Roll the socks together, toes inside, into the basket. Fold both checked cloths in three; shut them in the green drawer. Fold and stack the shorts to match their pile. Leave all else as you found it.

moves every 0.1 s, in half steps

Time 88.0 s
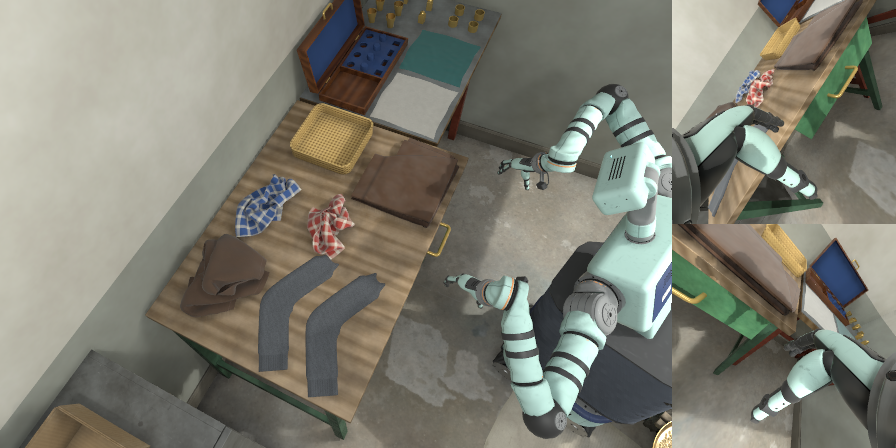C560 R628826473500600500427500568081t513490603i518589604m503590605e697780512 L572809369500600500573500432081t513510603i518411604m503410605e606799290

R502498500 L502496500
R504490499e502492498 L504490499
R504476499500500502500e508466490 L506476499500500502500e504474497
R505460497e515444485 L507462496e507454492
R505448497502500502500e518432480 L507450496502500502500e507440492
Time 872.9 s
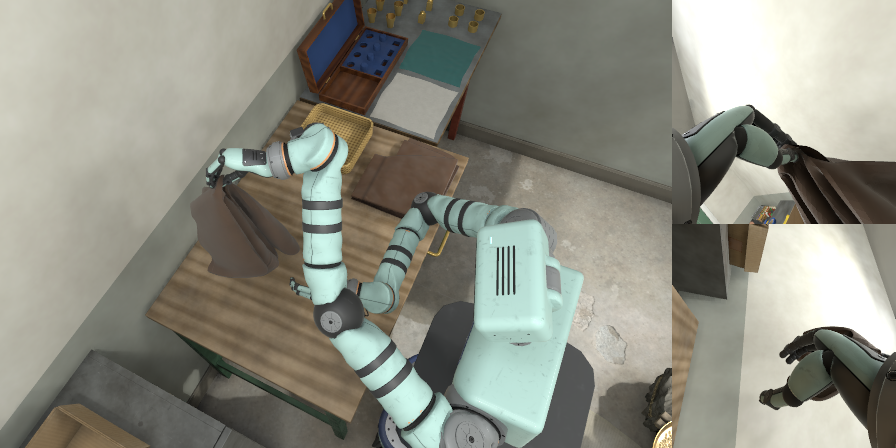C560 R466782370428531562433444451053t512507604i518572605m503572605e550779419 L439677374431571491571570510000t511470605i518459605m504456607e493707321

R496494491531494510500
R494494491529496510500
R494494491528496508500
R494494491530494508500
R494494493531494510500e484472503
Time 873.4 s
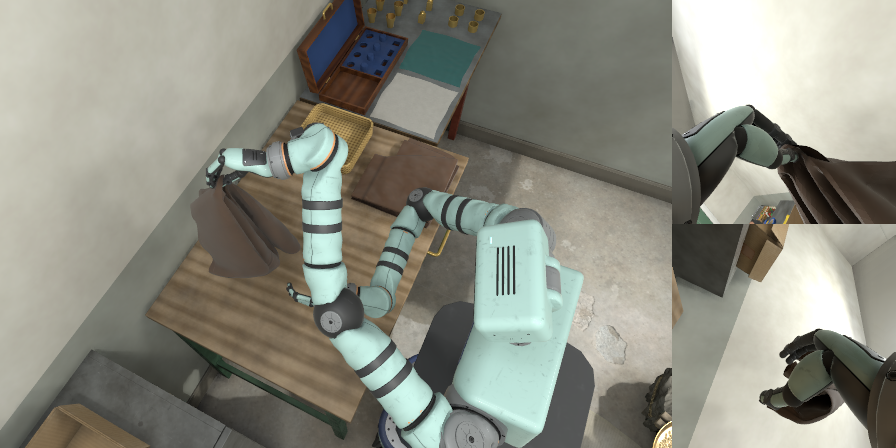C560 R464781368423505564441455433053t512507604i518572605m503572605e546774419 L439677374431571491571570510000t511470605i518459605m504456607e493707321

R494496493531496510500e484474501
R494494491530496508500e484476499
R494494491528494508500e486478501
R494494493529494510500e486478501
R494494493531496510500e485476499
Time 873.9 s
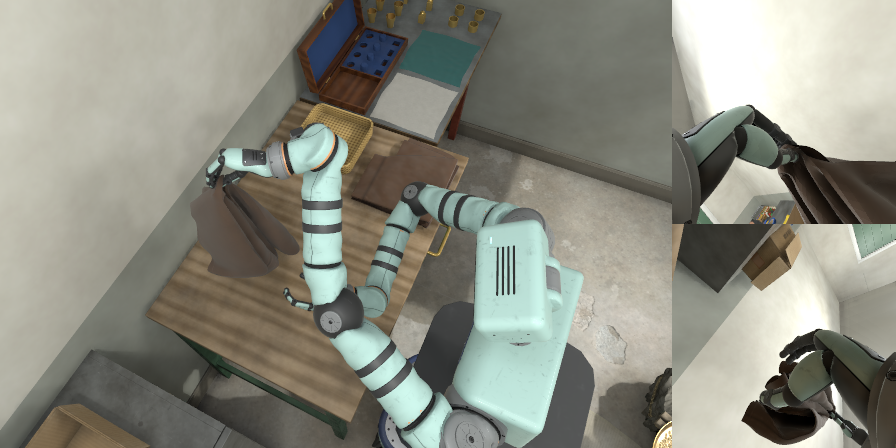C560 R462779366421480558448471419053t512507604i518572605m503572605e542767420 L439677374431571491571570510000t511470605i518459605m504456607e493707321

R494494493530496508500
R494494491530496508500
R492494493530496508500
R494494493528494508500
R495494495524496509500
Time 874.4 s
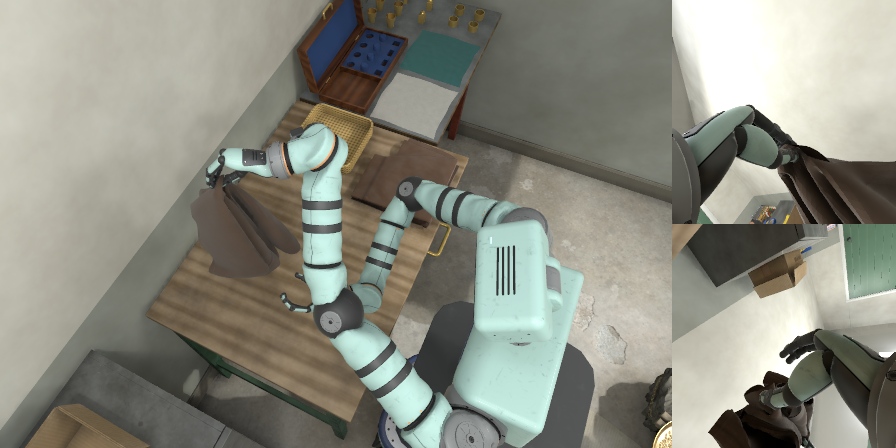C560 R460778364422458545454492412053t512507604i518572605m503572605e539761419 L439677374431571491571570510000t511470605i518459605m504456607e493707321

R497494495520498506500
R497496495515498503500
R499496496509498502500
R502496498
hold
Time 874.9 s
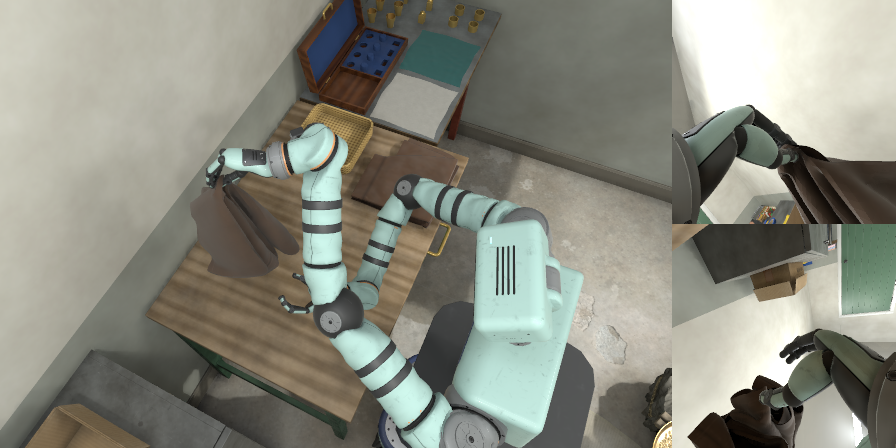C560 R459777363423450539455500411053t512507604i518572605m503572605e538759419 L439677374431571491571570510000t511470605i518459605m504456607e493707321

hold
R500490500498500502500t500502500
R496482503497500505500i500499500m500498500
R493476506498500509500
R489472506498500511500e493492495
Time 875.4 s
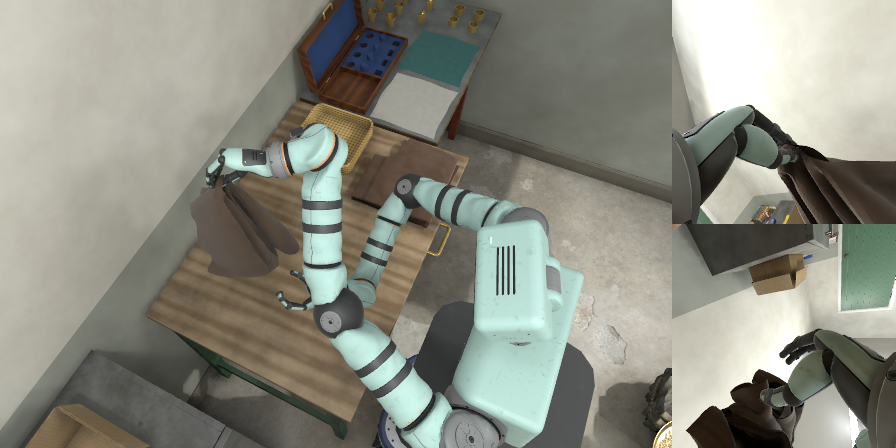C560 R457774365425447540455497411050t512508604i518571605m503571605e538758419 L439677374431571491571570510000t511470605i518459605m504456607e493707321

R486468509496500511500i500499500e491490494
R482466510495502513500
R482468510497502513500
R482470512496500509500
R480472512
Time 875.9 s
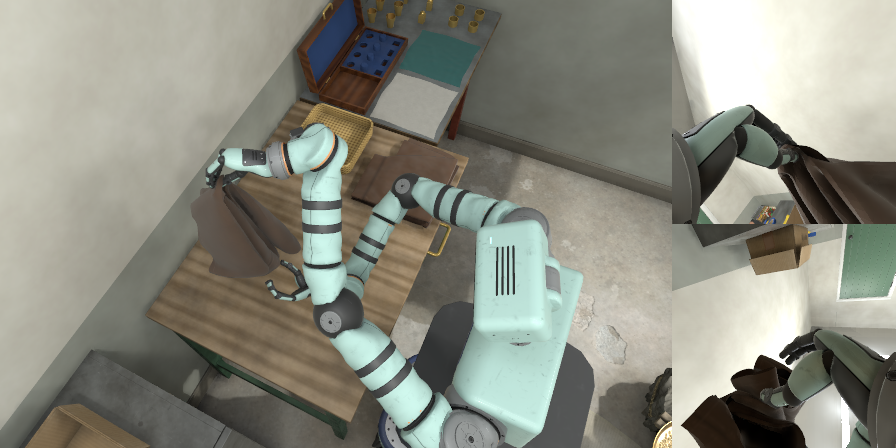C560 R452765368431441542456488411049t512508604i518570605m503570605e536756418 L439677374431571491571570510000t511470605i518459605m504456607e493707321

R478472513500500502500
R478474513
R478478513
R482484510
R487486507
